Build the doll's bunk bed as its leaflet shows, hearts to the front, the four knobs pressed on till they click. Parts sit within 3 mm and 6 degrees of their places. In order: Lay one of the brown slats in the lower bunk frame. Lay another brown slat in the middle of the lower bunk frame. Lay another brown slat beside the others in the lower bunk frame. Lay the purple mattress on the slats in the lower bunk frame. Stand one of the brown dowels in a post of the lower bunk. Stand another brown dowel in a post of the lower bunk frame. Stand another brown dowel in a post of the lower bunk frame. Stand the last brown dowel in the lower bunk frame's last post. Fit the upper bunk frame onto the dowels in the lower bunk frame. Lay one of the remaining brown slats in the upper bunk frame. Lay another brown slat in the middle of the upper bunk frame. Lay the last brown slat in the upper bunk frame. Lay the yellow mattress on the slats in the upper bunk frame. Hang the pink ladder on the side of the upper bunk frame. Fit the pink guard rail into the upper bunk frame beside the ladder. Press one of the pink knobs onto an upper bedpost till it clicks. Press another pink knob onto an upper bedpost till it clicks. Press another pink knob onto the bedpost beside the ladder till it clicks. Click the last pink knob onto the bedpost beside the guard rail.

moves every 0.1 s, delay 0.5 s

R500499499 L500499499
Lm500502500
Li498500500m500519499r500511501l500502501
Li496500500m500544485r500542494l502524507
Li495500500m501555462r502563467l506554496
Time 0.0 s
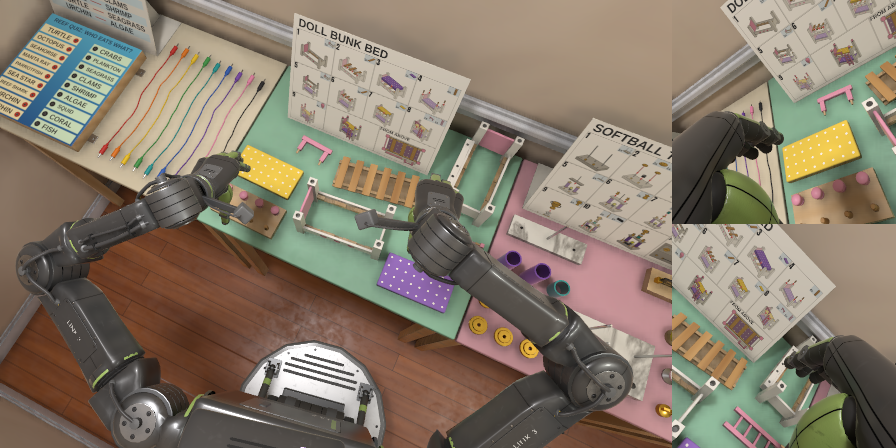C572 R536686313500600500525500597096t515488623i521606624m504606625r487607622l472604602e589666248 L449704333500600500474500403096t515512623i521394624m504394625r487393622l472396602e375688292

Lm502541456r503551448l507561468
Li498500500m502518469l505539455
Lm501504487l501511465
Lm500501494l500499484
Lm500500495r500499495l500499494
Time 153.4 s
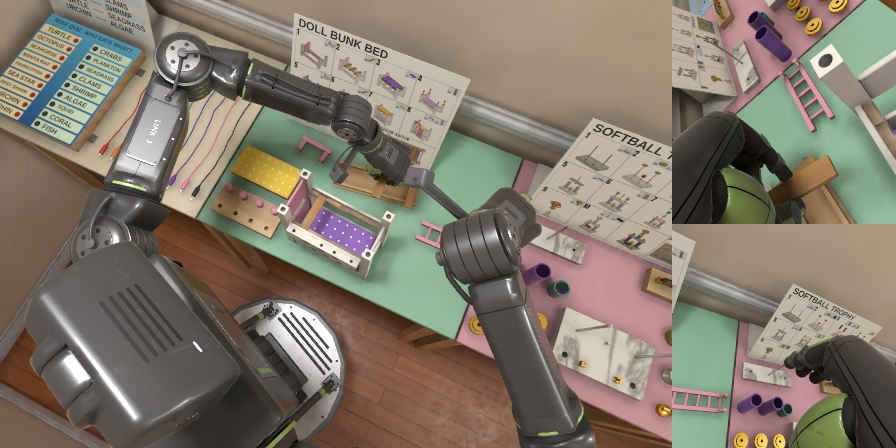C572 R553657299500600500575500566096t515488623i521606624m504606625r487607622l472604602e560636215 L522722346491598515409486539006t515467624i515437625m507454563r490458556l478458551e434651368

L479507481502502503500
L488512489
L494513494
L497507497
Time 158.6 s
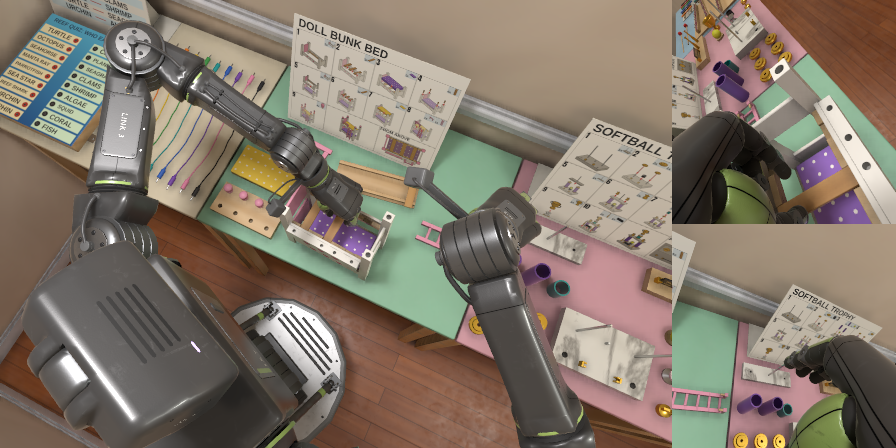C572 R553657299500600500575500566096t515488623i521606624m504606625r487607622l472604602e560636215 L503719327498600503411496545014t515474624i515433625m506457574r490460566l478461559e418649371

L535516529500496498500
L535518529500496498500
L534521529500496499500
L533524528500496499500e531523491
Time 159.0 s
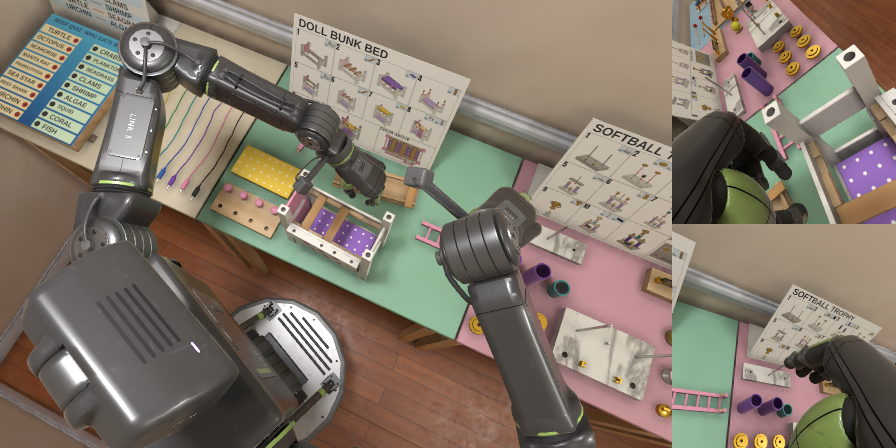C572 R553657299500600500575500566096t515488623i521606624m504606625r487607622l472604602e560636215 L517719338498600502409497541013t515473624i515432625m506457574r490460566l479461559e427651370

L530528526500496499500e531525488
L528531524501496499500e530528485
L523535519501497499500e526532483
L517536514500497498500e522531483
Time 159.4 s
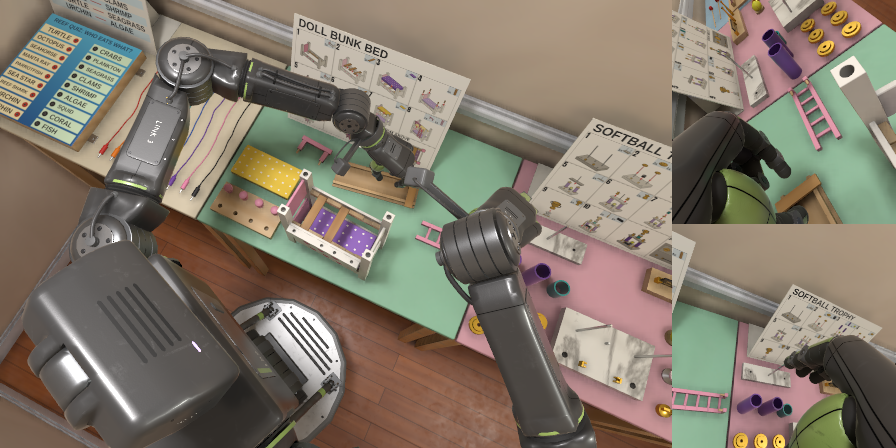C572 R553657299500600500575500566096t515488623i521606624m504606625r487607622l472604602e560636215 L533727351499600501407498536015t515474624i515432625m506456575r490460566l479461559e439660368

L508532508
L503522504501499499500
L500512501
hold
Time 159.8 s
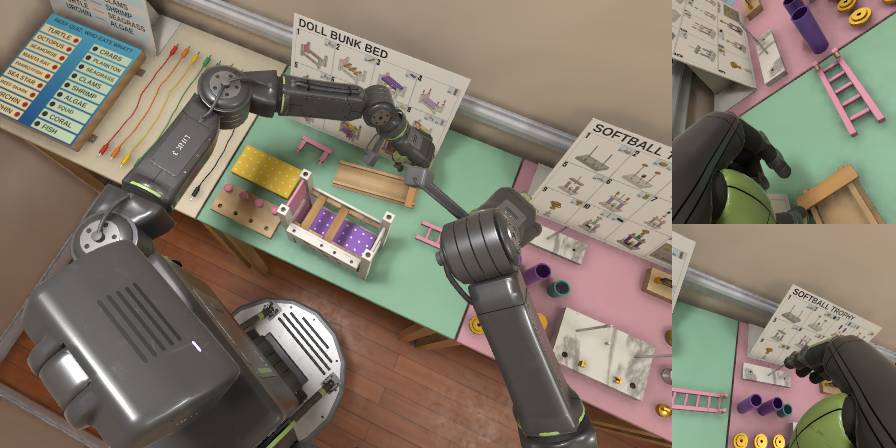C572 R553657299500600500575500566096t515488623i521606624m504606625r487607622l472604602e560636215 L546740362499600500405499531015t515474624i515432625m506456575r490460566l479461559e452672362

L499499500
hold
L499499499
L499503495
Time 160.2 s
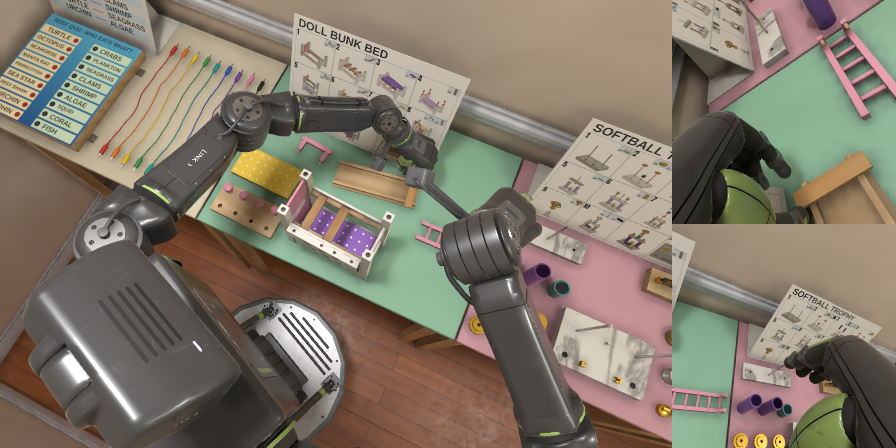C572 R553657299500600500575500566096t515488623i521606624m504606625r487607622l472604602e560636215 L549751364500600500404500529015t515474624i515432625m506456575r490460566l479461559e456680357

L498508491500499500500
L498515487
L498520485
L498520488
L499515494
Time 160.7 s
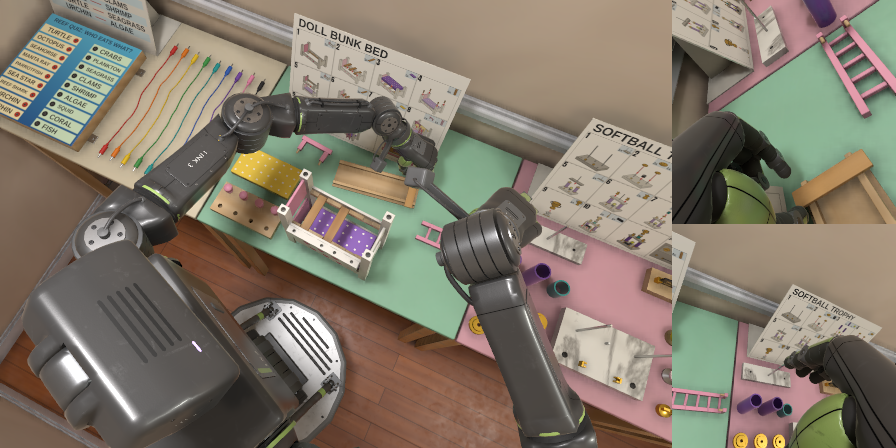C572 R553657299500600500575500566096t515488623i521606624m504606625r487607622l472604602e560636215 L549752364500600500404500529015t515474624i515432625m506456575r490460566l479461559e456680357

L499508498
hold
hold
Lt500497500i499502500
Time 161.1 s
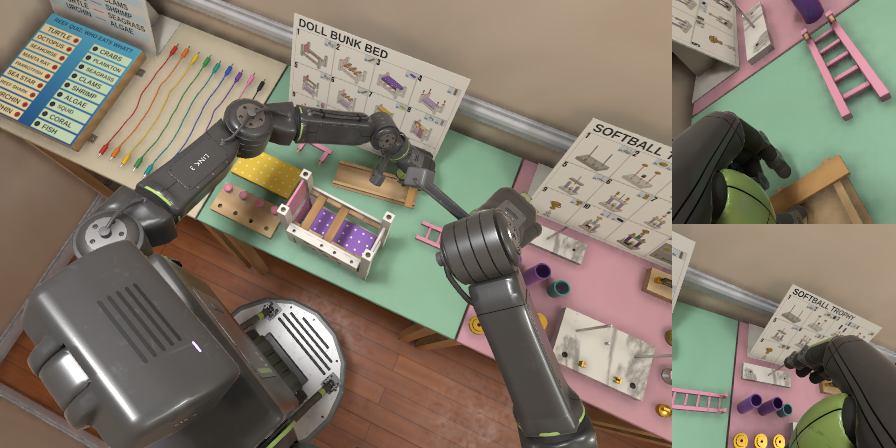C572 R553657299500600500575500566096t515488623i521606624m504606625r487607622l472604602e560636215 L548760359500600500404500528015t515474624i515432625m506456575r490460566l479461559e457684356

L499498499t500496500i499503500
hold
Lt500497500i500504500
Lt500497500i500504500
hold
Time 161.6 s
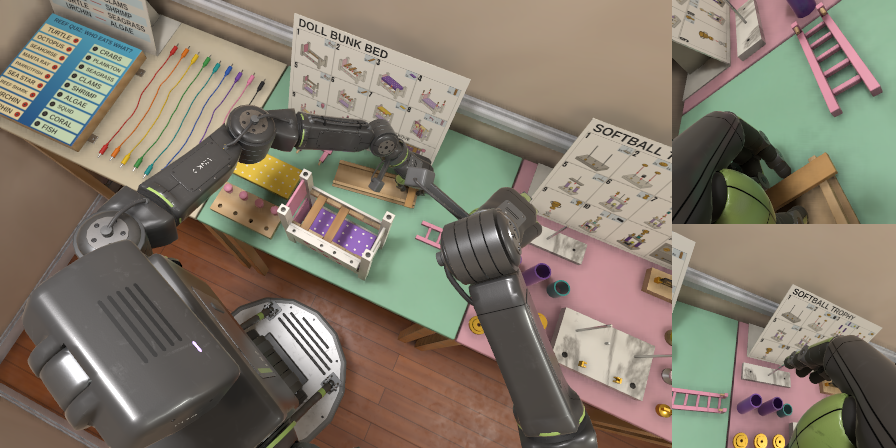C572 R553657299500600500575500566096t515488623i521606624m504606625r487607622l472604602e560636215 L548763358500600500404500528015t515474624i515432625m506456575r490460566l479461559e457686355

Lt500497500i501504500
Lt500498499m500500499r500500499
Lt500494498i501507498m500500497r500500497l500500498
Lt501490497i501510497
